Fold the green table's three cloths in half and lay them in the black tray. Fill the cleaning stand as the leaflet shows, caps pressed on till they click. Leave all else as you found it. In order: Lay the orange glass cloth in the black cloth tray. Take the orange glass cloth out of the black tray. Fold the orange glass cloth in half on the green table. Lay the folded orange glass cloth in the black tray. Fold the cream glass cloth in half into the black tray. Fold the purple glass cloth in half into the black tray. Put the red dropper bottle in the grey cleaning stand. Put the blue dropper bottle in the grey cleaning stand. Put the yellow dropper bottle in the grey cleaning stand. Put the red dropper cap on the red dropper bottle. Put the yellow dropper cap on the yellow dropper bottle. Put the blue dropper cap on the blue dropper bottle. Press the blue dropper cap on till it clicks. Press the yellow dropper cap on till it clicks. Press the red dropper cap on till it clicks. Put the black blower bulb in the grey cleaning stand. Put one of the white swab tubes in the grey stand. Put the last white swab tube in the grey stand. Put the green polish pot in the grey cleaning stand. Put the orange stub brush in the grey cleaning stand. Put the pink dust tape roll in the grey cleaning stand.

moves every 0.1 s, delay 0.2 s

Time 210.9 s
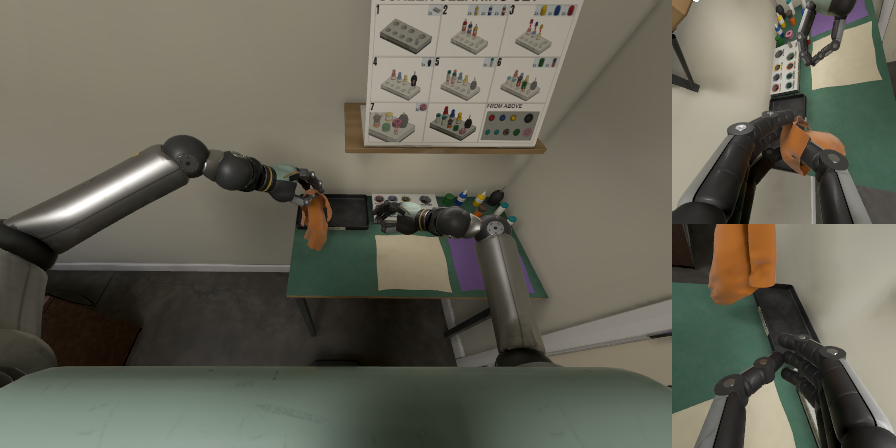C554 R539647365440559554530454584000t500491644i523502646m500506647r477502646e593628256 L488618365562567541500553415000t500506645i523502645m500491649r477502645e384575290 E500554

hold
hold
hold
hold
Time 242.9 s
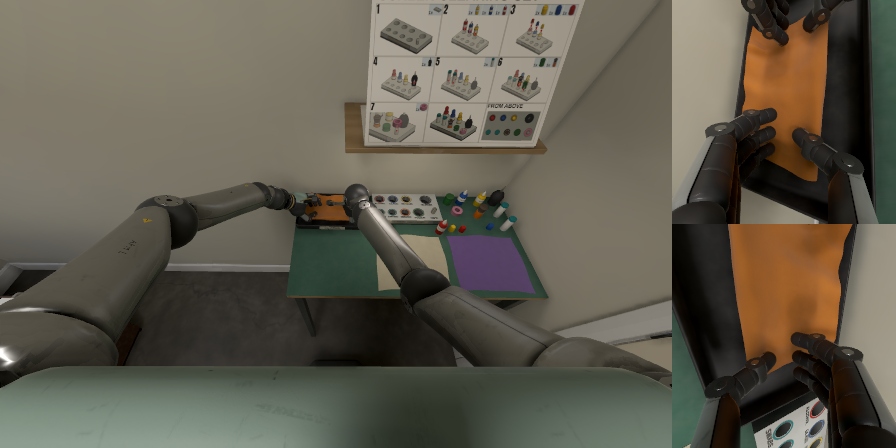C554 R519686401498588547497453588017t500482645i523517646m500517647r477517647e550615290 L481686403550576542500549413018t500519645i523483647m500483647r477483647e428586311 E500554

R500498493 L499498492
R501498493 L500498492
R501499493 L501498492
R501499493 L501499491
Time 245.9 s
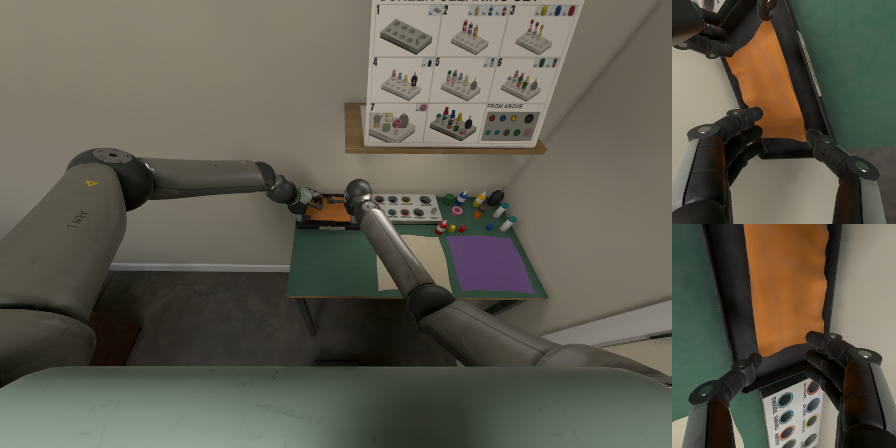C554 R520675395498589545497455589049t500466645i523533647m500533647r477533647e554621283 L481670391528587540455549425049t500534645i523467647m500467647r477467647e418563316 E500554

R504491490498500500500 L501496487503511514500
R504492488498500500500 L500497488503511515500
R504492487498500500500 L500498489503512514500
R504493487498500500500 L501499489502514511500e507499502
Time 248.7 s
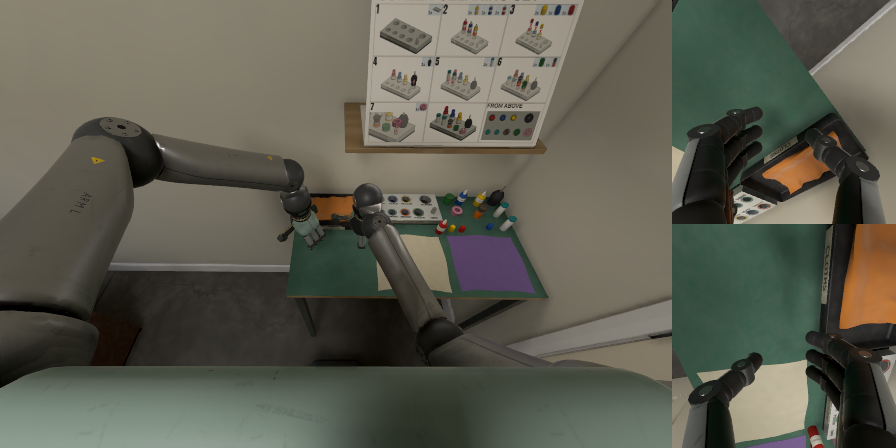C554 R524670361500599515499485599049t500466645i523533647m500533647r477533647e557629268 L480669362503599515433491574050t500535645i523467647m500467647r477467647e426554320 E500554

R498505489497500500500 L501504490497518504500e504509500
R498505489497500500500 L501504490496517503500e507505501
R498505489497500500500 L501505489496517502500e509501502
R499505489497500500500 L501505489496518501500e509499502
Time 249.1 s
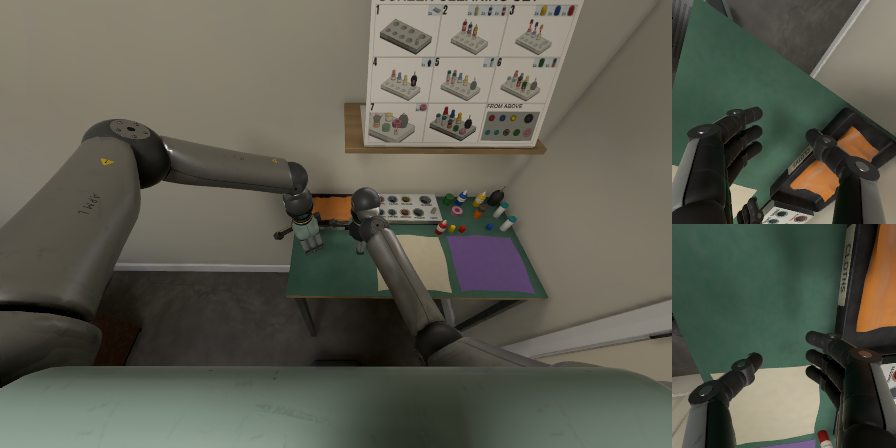C554 R523673356500600510500490600049t500466645i523533647m500533647r477533647e556630267 L480672358501600509456492590050t500535645i523467647m500467647r477467647e428555320 E500554

R499505490497500500500 L501506488496518501500
R498505491497500500500 L501505488496516501500
R498505491 L500506489496514500500
R498503493499500500500 L500504492497511500500
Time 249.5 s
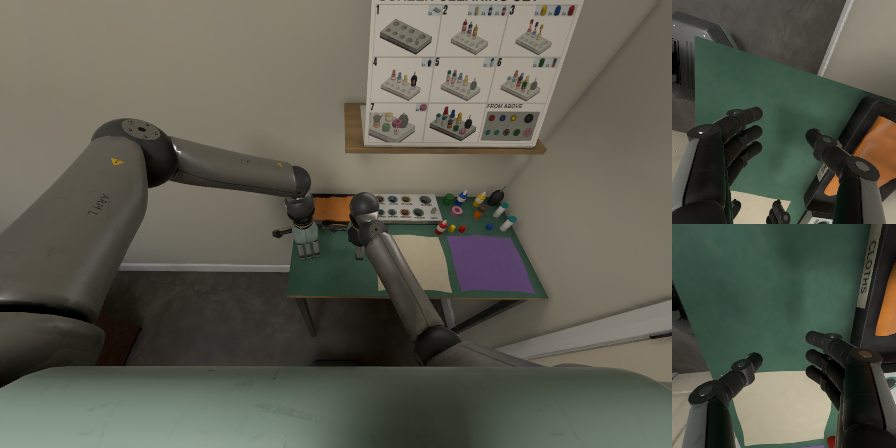C554 R522676352500600505500495600049t500466645i523533647m500533647r477533647e556630265 L481675353500600503482497598050t500535645i523467647m500467647r477467647e431555321 E500554

R499502495499500500500 L500503494498507500500
R500500497499500500500 L501501497499503500500
hold
R500499500
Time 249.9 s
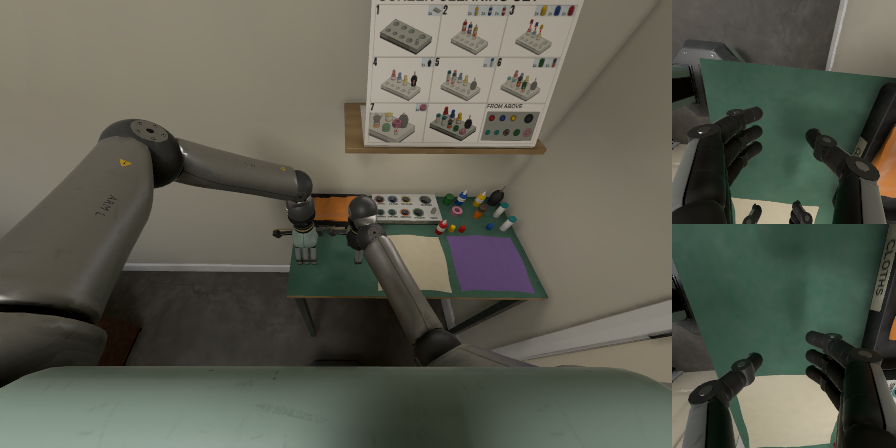C554 R522677349500600503500497600049t500466645i523533647m500533647r477533647e555631264 L481677350500600498499502600050t500535645i523467647m500467647r477467647e433556321 E500554

hold
hold
hold
hold
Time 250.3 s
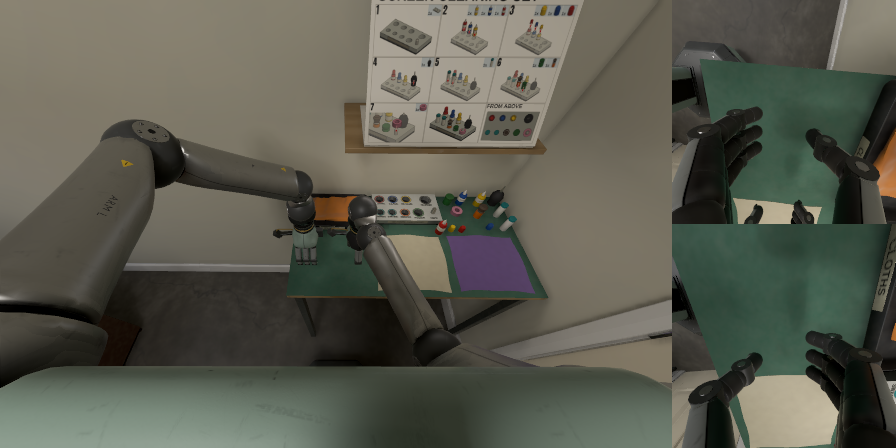C554 R522678349500600502500498600049t500466645i523533647m500533647r477533647e555631264 L481677349500600498500502600050t500535645i523467647m500467647r477467647e433556321 E500554

L500500500
hold
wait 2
B500497500
B500489500
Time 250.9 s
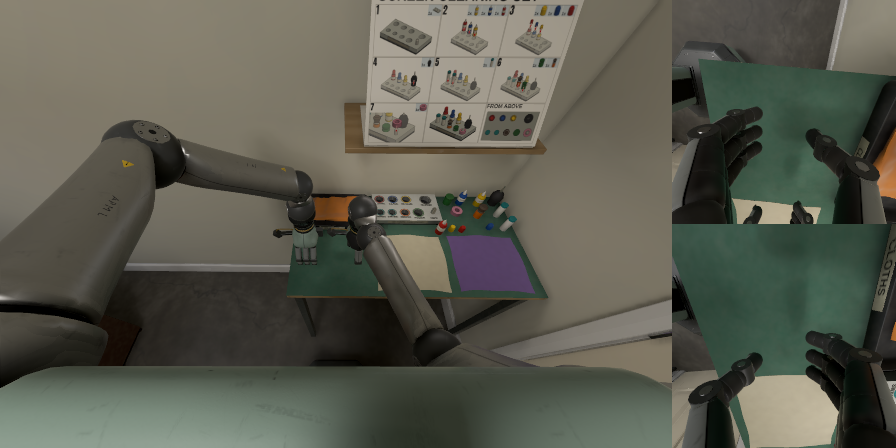C554 R522678349500600502500498600049t500466645i523533647m500533647r477533647e555631264 L481677350500600498500502600050t500535645i523467647m500467647r477467647e433556321 E500554

B500477500
B500465499
B500454499
B500447499
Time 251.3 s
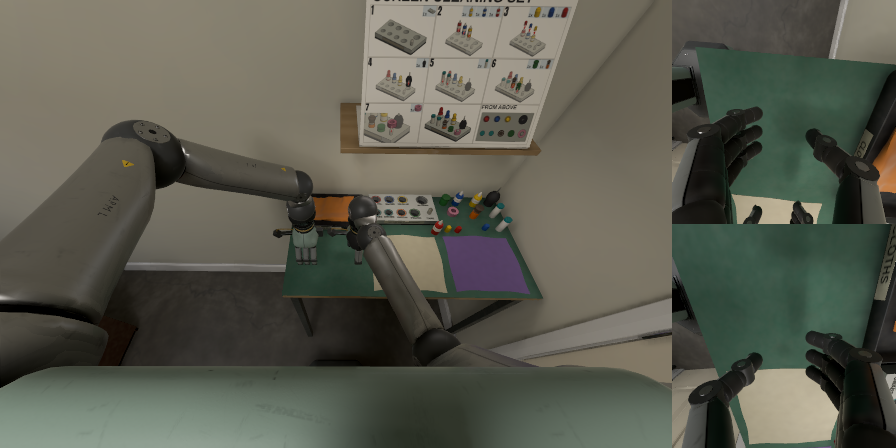C554 R523677349501600502500498600049t500466645i523533647m500533647r477533647e556631264 L483677350501600498500502600050t500535645i523467647m500467647r477467647e434556321 E500554

B500441499
B499437499
B499437499
B500438499
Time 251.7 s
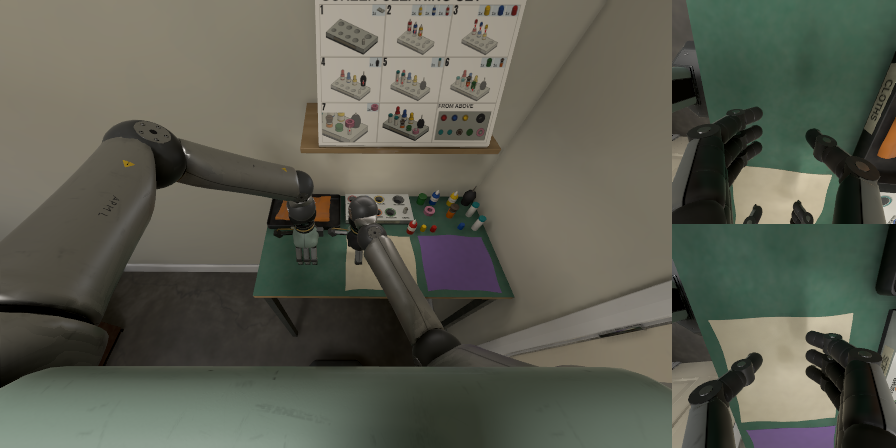C554 R522678349500600502500498600049t500466645i523533647m500533647r477533647e552631264 L481677350500600498500502600050t500535645i523467647m500467647r477467647e430556321 E500554

B500441499
B500447499
B500456499
B500467500
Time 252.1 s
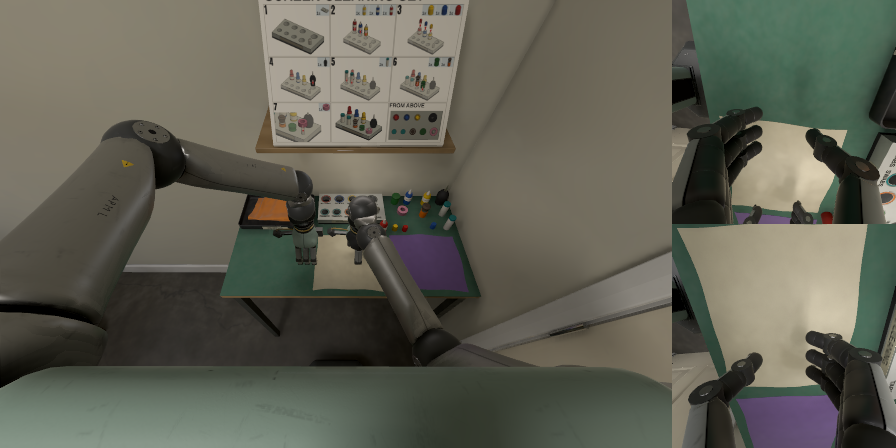C554 R521678349500600502500498600049t500466645i523533647m500533647r477533647e552631264 L481677350500600498500502600050t500535645i523467647m500467647r477467647e429556321 E500554

B500478500
B500490500
hold
hold
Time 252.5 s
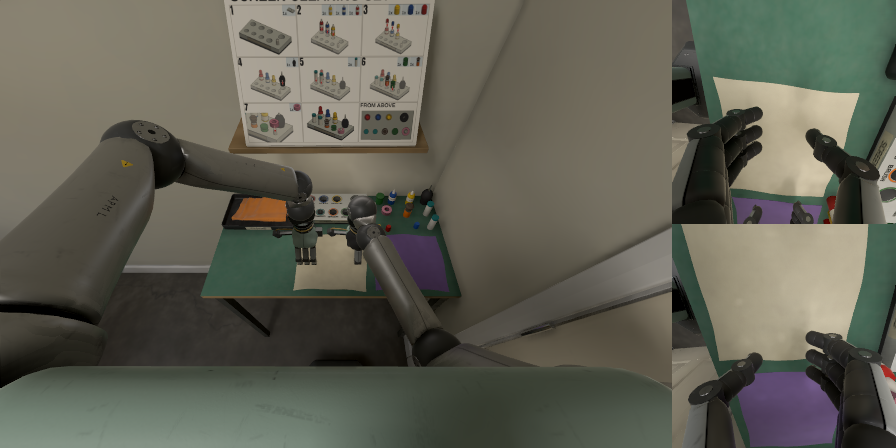C554 R521678349500600502500498600049t500466645i523533647m500533647r477533647e553631264 L480677350500600498500502600050t500535645i523467647m500467647r477467647e431556321 E500554

hold
hold
hold
R501502499 L501502499
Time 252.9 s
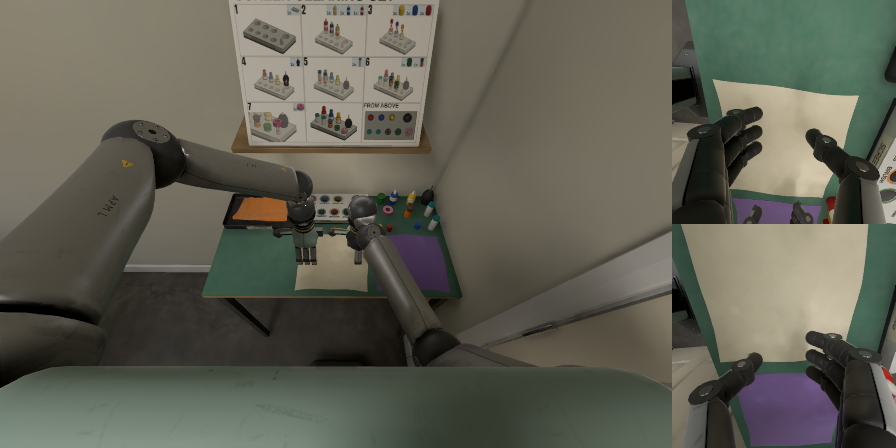C554 R522677349500600502500498600049t500466645i523533647m500533647r477533647e556631264 L482677350500600498500502600050t500535645i523467647m500467647r477467647e434556321 E500554

R499505499 L499505499
R498508498 L498508499
R498510498 L498510500e502512499
R499511498 L498511500e500515498
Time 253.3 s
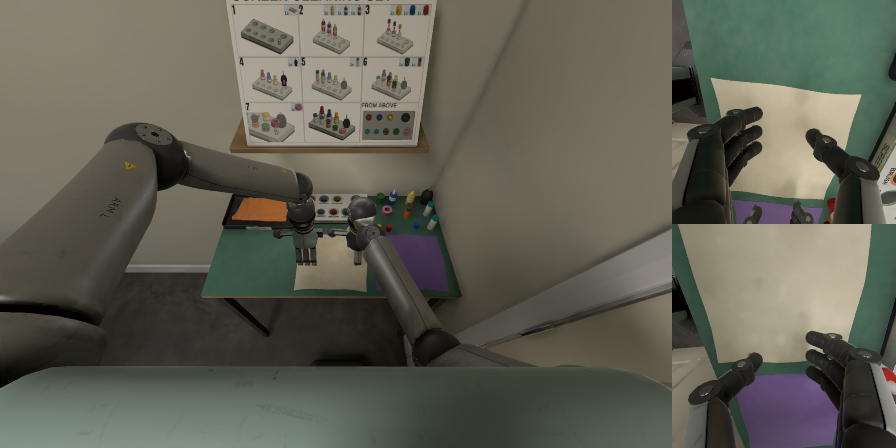C554 R521679349500600502500498600049t500466645i523533647m500533647r477533647e555631264 L481679350500600498500502600050t500535645i523467647m500467647r477467647e433557321 E500554

R500510499 L499511499e500517498
R500510499 L500511499
R500511499 L500511499
R501511499 L500510499
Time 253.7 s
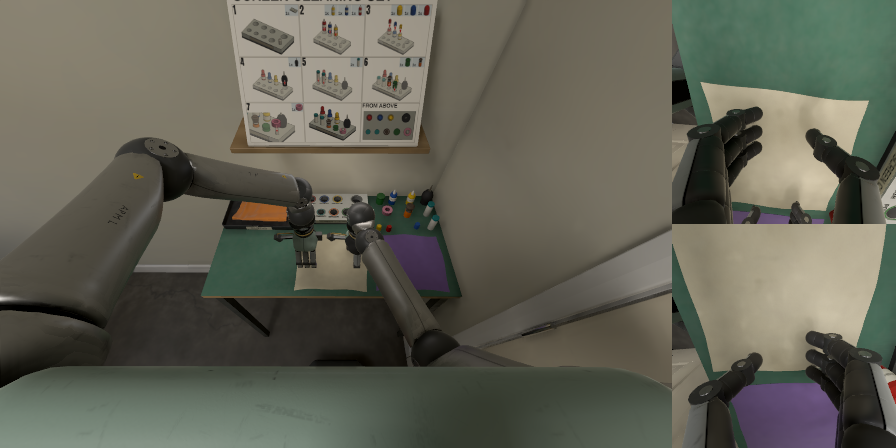C554 R521684349500600502500498600049t500466645i523533647m500533647r477533647e555631263 L480684350500600497500503600050t500535645i523467647m500467647r477467647e433562320 E500554

R501510499 L500510499
R500508499 L500508499
R500505499 L500506499
hold
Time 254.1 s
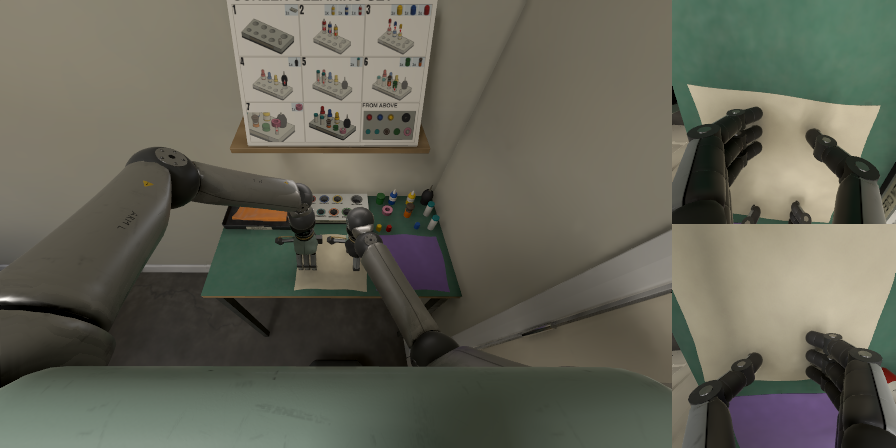C554 R521689349500600502500498600049t500466645i523533647m500533647r477533647e554631263 L480689350500600497500503600050t500535645i523467647m500467647r477467647e435566320 E500554

R501501499
hold
Rt500499500
hold
hold
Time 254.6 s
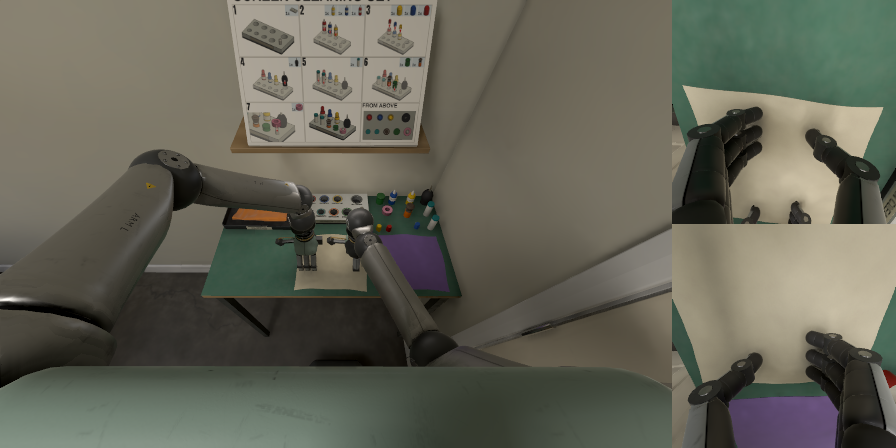C554 R521690349500600502500498600049t500466645i523533647m500533647r477533647e554631263 L480690350500600498500502600049t500534645i523467647m500467647r477467647e435568320 E500554

Rt500503500i500497500m500496500r500496500 Lt500497501i500504500m500504500r500504500
Rt500504500i500495500m500495500r500495500 Lt500495501i500506500m500505500r500505500
Rm500495500r500495500 Lm500506500r500505500
Rt500505500i500495500m500495500r500495500 Lt500495500i500506500m500506500r500506500
Ri500495500m500495500r500495500 Lt500494500i500506500m500506500r500506500
Rt500500501i500495500m500495500r500495500 Lt500497500i500506500m500506500r500506500
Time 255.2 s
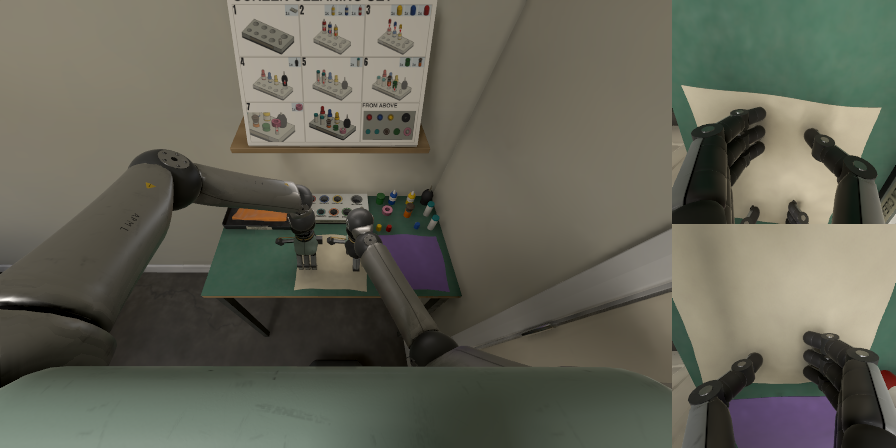C554 R521690349500600502500498600046t500466645i523529647m500530647r477529647e554631263 L480690351500600499500501600043t500532645i523472647m500471647r477471647e435567320 E500554

Ri500495500m500494500r500495500 Lt500499500i500506500m500506500r500506500
Ri500495500m500494500r500495500 Li500506500m500506500r500506500
Ri500495500m500494500r500495500 Li500506500m500506500r500506500
Ri500495500m500494500r500495500 Li500506500m500506500r500506500
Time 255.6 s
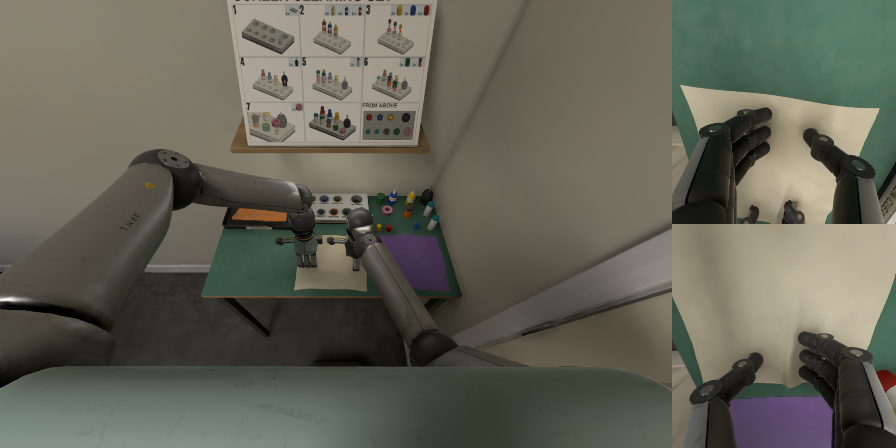C554 R521690349500600502500498600040t500466645i523524647m500524647r477523647e554631263 L480690351500600499500501600036t500532646i523478647m500478647r477478647e435567320 E500554

Ri500495500m500494500r500495500 Li500506500m500506500r500506500
Ri500495500m500494500r500495500 Li500506500m500506500r500506500
Ri500495500m500494500r500495500 Lt500498499i500506499m500506499r500506499
Ri500495500m500494500r500495500 Li500506499m500506499r500506499
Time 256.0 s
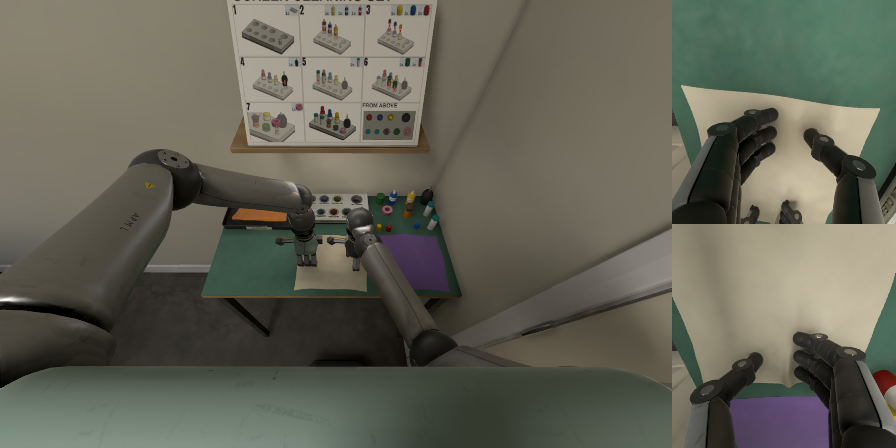C554 R521690349500600502500498600034t500466645i523518647m500518647r477518647e554631263 L480690351500600499500501600029t500532646i523485647m500485647r477485647e435567320 E500554

Ri500495500m500494500r500495500 Li500506500m500506500r500506500
Ri500495500m500494500r500495500 Lt500499500i500505500
Rt500501499i500495500m500493499r500495500 Li500505500m500505500r500505500
Ri500495500m500492499r500495500 Li500506500m500506500r500505500
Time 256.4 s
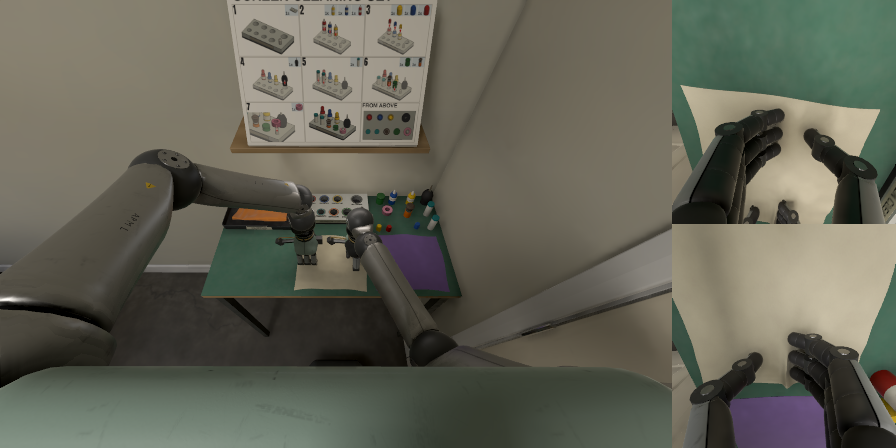C554 R521690349500600502500498600028t500466646i523513647m500512647r477512647e554631263 L480690351500600499500501600023t500532645i523492647m500492646r477491646e435567320 E500554

Ri500495500m500497499r500495500 Lt500499500i500505500r500506500
Ri500495500r500494500 Lt500498500i500501500m500501500r500501500
Ri500494500r500494500 Lt500494499i500502499m500501499r500502499
Ri500494500 L500501498499500500500t500490498i500504498m500503498r500502498
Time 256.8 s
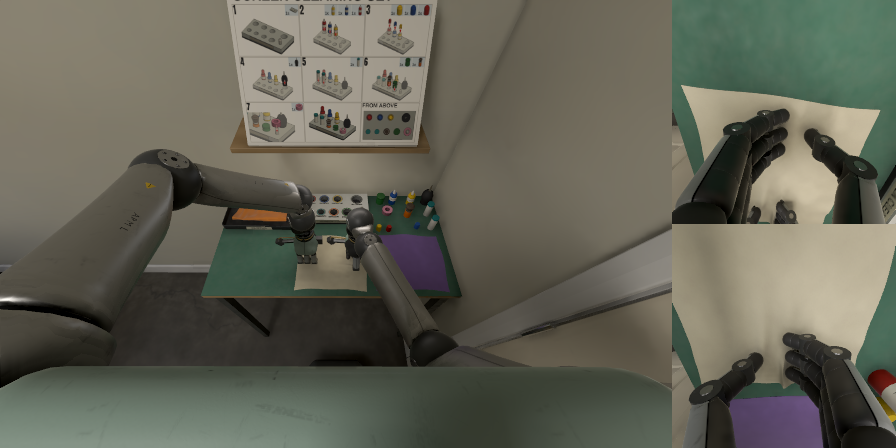C554 R521690349500600503500497600024t500467645i523507647m500509648r477506647e554631263 L480690351500600498500502600018t500533645i523497647m500498647r477497647e435567320 E500554

Rt500503500i500499499m500496499r500498499 Lt500490498i500504498r500503498
Rt500507499i500498498m500494498r500498498
Rt500509499i500497498m500494498r500497498 Lt500494499i500502499m500502499
Lt500501501i500499501m500498501r500498501
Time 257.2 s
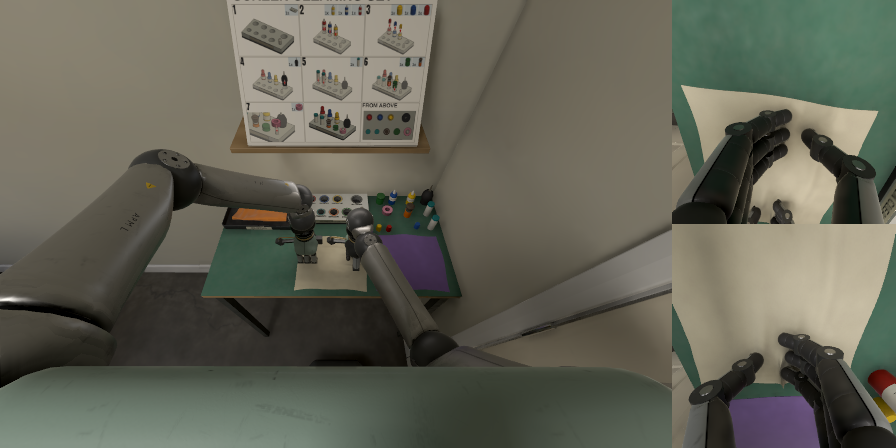C554 R521690349500600503500497600023t500467645i523503647m500508647r477501647e554631263 L480690351500600498499502600010t500528644i523500646m500500645r477499645e435567320 E500554

Ri500498499m500497499 Lt500499502m500499502r500500502
Rt500506499i500498500m500497500r500498500 Lt500498501
Ri500498500 Lt500497501
Ri500498500m500497500r500498500 Lt500496500
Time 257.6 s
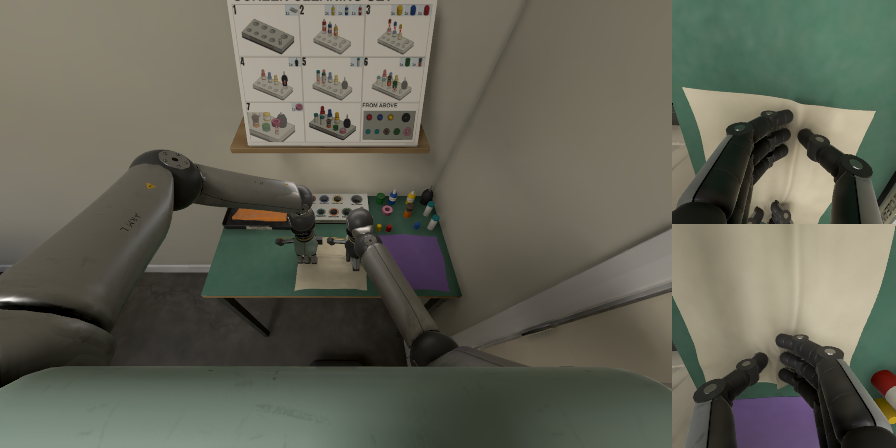C554 R521690349500600502500498600012t500473644i523500645m500503645r477499645e554631263 L480690350500600498500502600008t500525644i523500646m500500646r477499646e435568320 E500554

Rt500504499i500497499 Lt500495500
Rm500497500 Lt500495500
Rt500504500i500498500 Lt500498500
Rt500503500m500498499 Lt500497499i500501500m500502499r500502499
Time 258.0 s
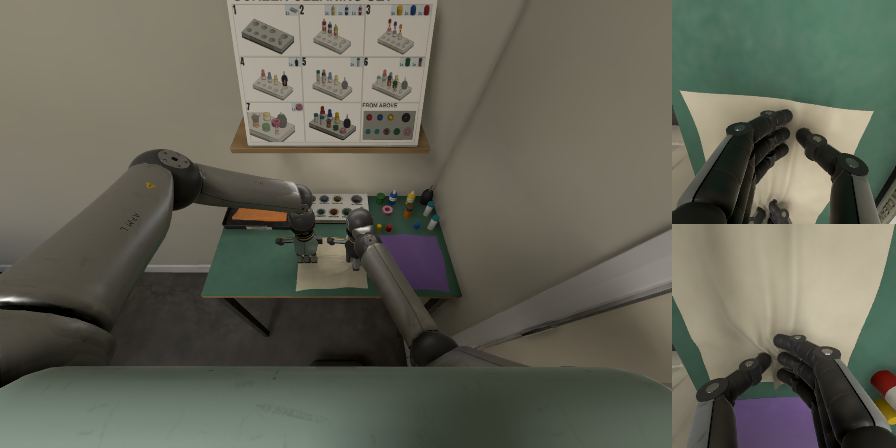C554 R521690349500600502500498600005t500477643i523497645m500500645r477497645e554631263 L480690351500600498499502600005t500523645i523500646m500500647r477500647e435567320 E500554

Rt500503500m500498499 Lt500493498i500503499m500504498r500503498
Lt500498500i500500501m500500499r500499500
Rm500498500 Lt500499500i500499500m500499500r500499500
Lt500496499i500501500m500501500r500501500
R500499499t500502500 L500499499500500500500t500493498i500503498m500503499r500503499
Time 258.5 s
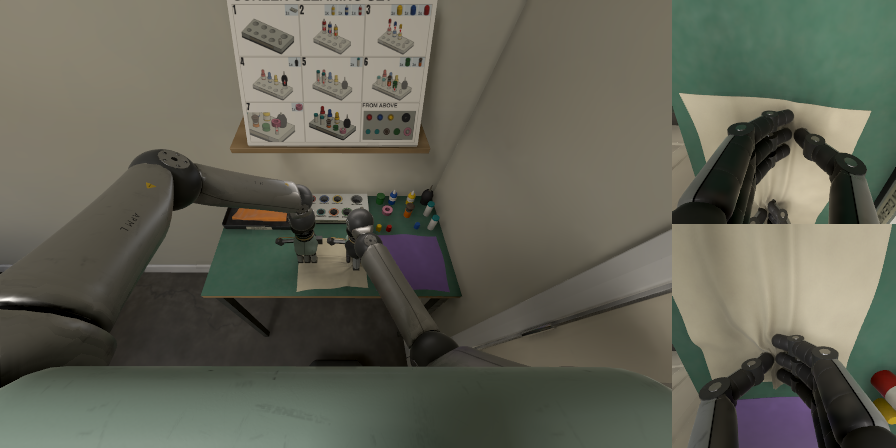C554 R521690349500600502500498600001t500479643i523496645m500498645r477496645e554631263 L480690351500600498499502600001t500521645i523501646m500502646r477501646e435567320 E500554

hold
Lt500494498
Rt500502499
hold
hold
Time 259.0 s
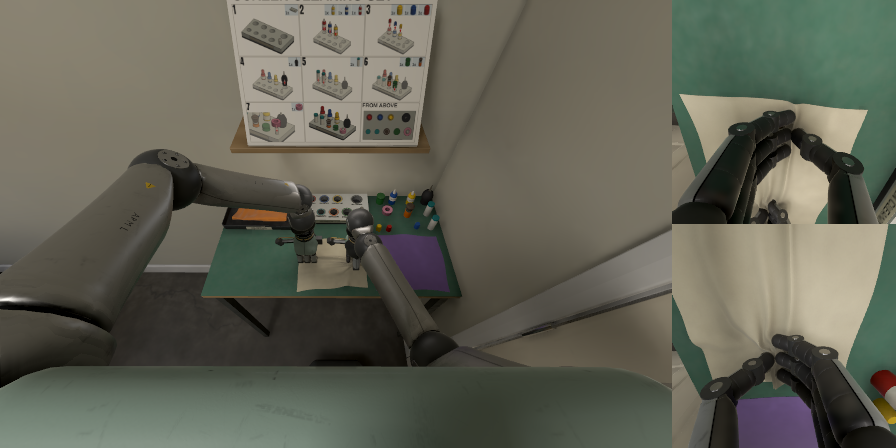C554 R521690349500600502500498600000t500480644i523496645m500498646r477496645e554631263 L480690350500600498500502600000t500516643i523503645m500502646r477503645e435567319 E500554

L500498499t500501500i500495501m500497500r500495501
L501497499t500509501i500481503m500484502r500482502
L501495499501500500500t500517502i500470503m500473502r500470502
L501494498t500518502i500469501m500471501r500469501
L500494498t500513501
L500496498m500487499r500488499
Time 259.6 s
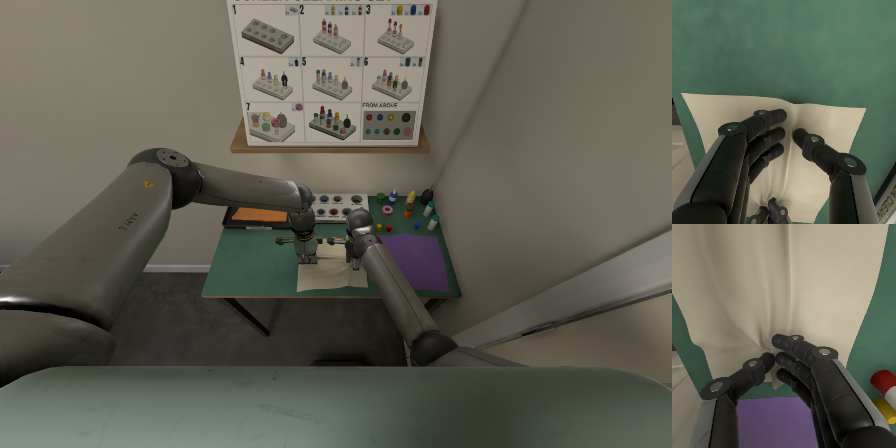C554 R521690349500600502500498600000t500481643i523496645m500498646r477496645e554631263 L480689350500600498500502600014t500522644i523489647m500489647r477489647e435567320 E500554

L501498496501500500500
L501498495
L501498495
L501499495e498504499
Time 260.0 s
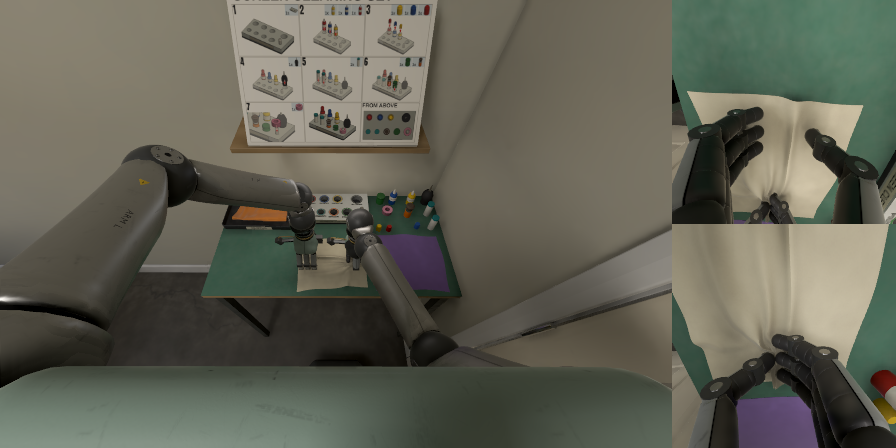C554 R521690349500600502500498600000t500481643i523496645m500498646r477496645e554631263 L481687350500600499500501600048t500534645i523468647m500468647r477468647e433565320 E500554

L502500496e498507498
L501501497e499508498
L500501498e498506498
L500502498
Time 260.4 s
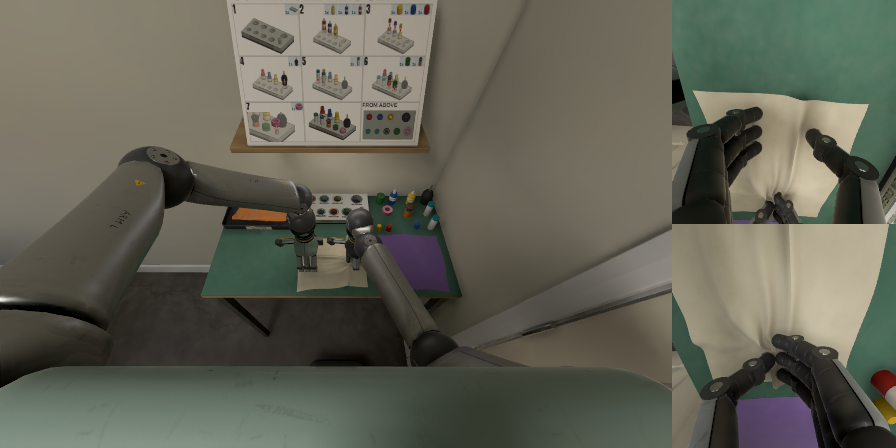C554 R521690349500600502500498600000t500481643i523496645m500498646r477496645e554631263 L481687348500600500500500600050t500534645i523467647m500467647r477467646e432566319 E500554

hold
L501501499
hold
hold
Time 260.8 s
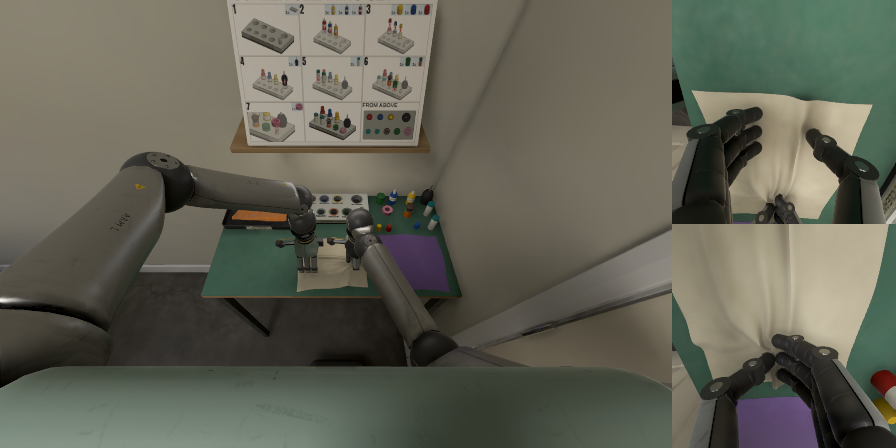C554 R521690349500600502500498600000t500481643i523496645m500498646r477496645e554631263 L481688348500600499500501600050t500534645i523467647m500467647r477467646e432568319 E500554

L500500499
L500502499
L500503499
L500503499
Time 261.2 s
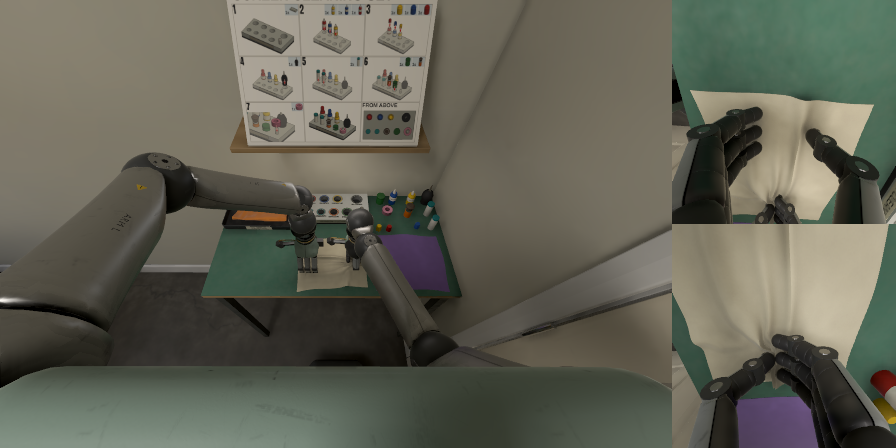C554 R521690349500600502500498600000t500481643i523496645m500498646r477496645e554631263 L481689348500600499500501600050t500534645i523467647m500467647r477467646e432568319 E500554

L500503499501500500500
L500502499
hold
hold
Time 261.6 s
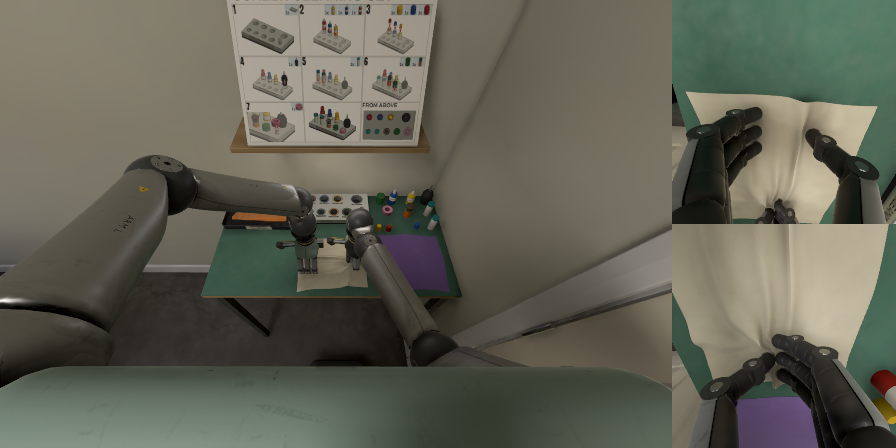C554 R521690349500600502500498600000t500481643i523496645m500498646r477496645e554631263 L481690348500600500500500600050t500534645i523467647m500467647r477467646e432570319 E500554

Lt500498500i500502500m500502500r500501500
Lt500495500i500505500m500505500r500505500
hold
Lt500495500m500505500r500505500
Lt500495500i500505500m500505500r500505500
Lt500494500i500505500m500505500r500505500
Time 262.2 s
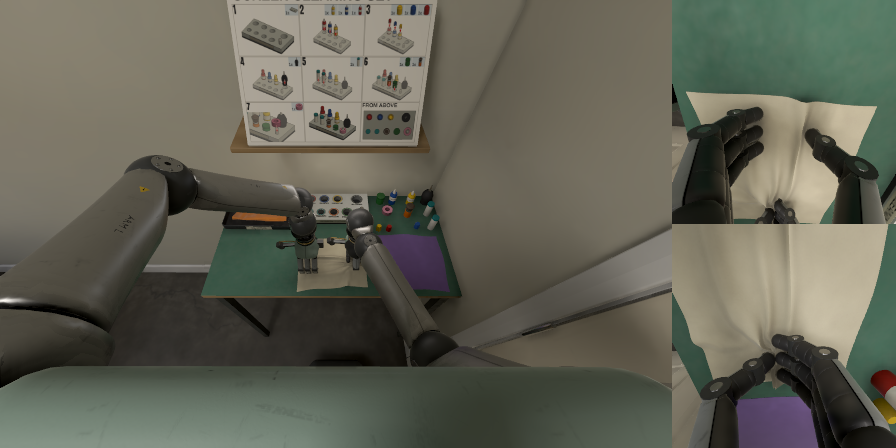C554 R521690349500600502500498600000t500481643i523496645m500498646r477496645e554631263 L481690348500600500500500600047t500533645i523469647m500469647r477470646e432570319 E500554

Li500505500m500505500r500505500
Lt500494500i500506500m500505500r500505500
Lt500494500m500505500r500505500
Lt500494499i500501499m500505500r500505500
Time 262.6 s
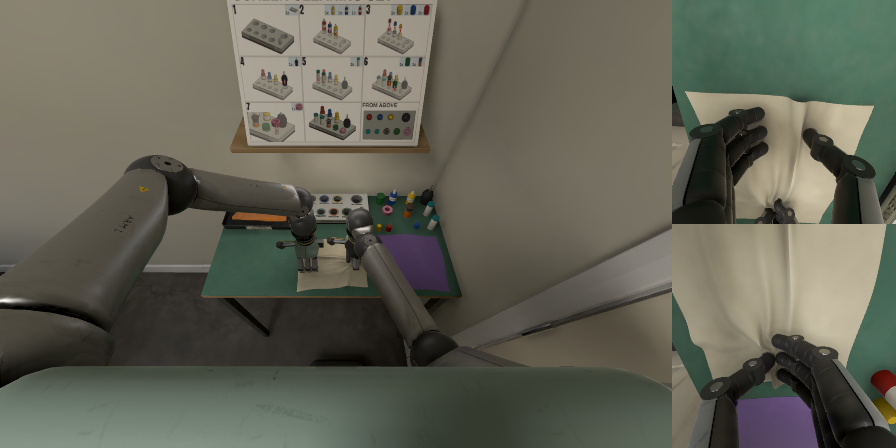C554 R521690349500600502500498600000t500481643i523496645m500498646r477496645e554631263 L481690348500600500499500600039t500531645i523470647m500474647r477476646e432570319 E500554

Lt500493499m500505500r500505500
Lt500498499m500505500r500505500
Lm500505500r500505500
Lm500506499r500505500
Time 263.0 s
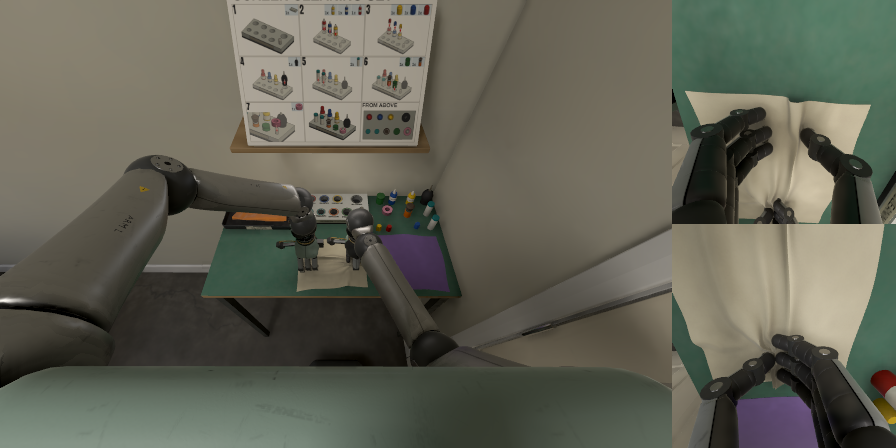C554 R521690349500600502500498600000t500481643i523496645m500498646r477496645e554631263 L481690348500600501499499600031t500527645i523471646m500479647r477481646e432570319 E500554

Lm500506500r500505500
Lr500505500
Lm500502500r500505500
Lt500499500m500500499r500505500
